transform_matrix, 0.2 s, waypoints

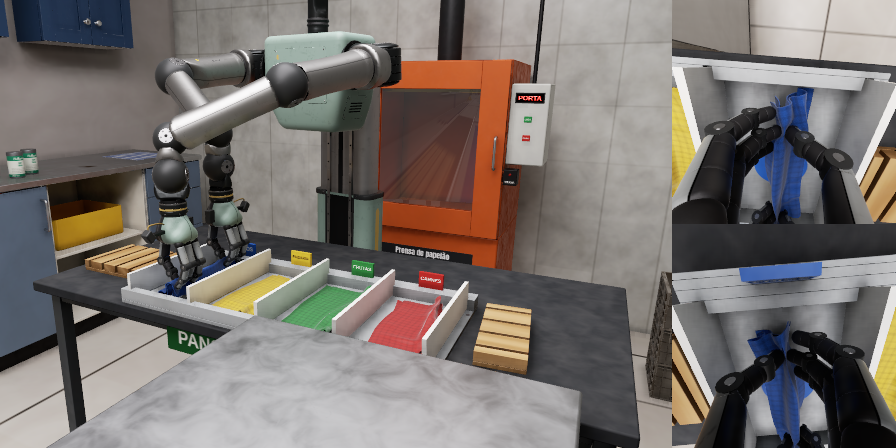R 480 49 44, -1 3 -100, -20 98 4, 1, tips 0 -9 145, 23 18 146, 0 10 147, -23 18 147. L 649 85 44, 1 3 -100, 19 -98 -3, 2, tips 0 10 145, 23 -18 147, 0 -10 147, -23 -19 147. Base. Camera 1318 1051 460, -77 -59 -25, -61 79 1
right matrix: -0.981 -0.196 -0.013 0.480 -0.196 0.980 0.033 0.049 0.007 0.035 -0.999 0.044; gripper: 0.001; thumb: 0.000 -0.009 0.145; index: 0.023 0.018 0.146; middle: 0.000 0.010 0.147; ring: -0.023 0.018 0.147
left matrix: 0.981 0.192 0.008 0.649 0.191 -0.981 0.030 0.085 0.013 -0.028 -1.000 0.044; gripper: 0.002; thumb: 0.000 0.010 0.145; index: 0.023 -0.018 0.147; middle: 0.000 -0.010 0.147; ring: -0.023 -0.019 0.147
base: 0.000 0.000 0.000

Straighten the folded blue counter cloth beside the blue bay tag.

right matrix: -0.980 -0.196 -0.010 0.480 -0.196 0.980 0.031 0.045 0.004 0.033 -0.999 0.055; gripper: 0.000; thumb: 0.000 -0.008 0.145; middle: 0.000 0.006 0.145; ring: -0.023 0.018 0.146
left matrix: 0.981 0.192 0.009 0.650 0.191 -0.981 0.023 0.081 0.013 -0.021 -1.000 0.055; gripper: 0.000; thumb: 0.000 0.008 0.145; index: 0.023 -0.019 0.147; middle: 0.000 -0.006 0.146
base: 0.000 0.000 -0.001
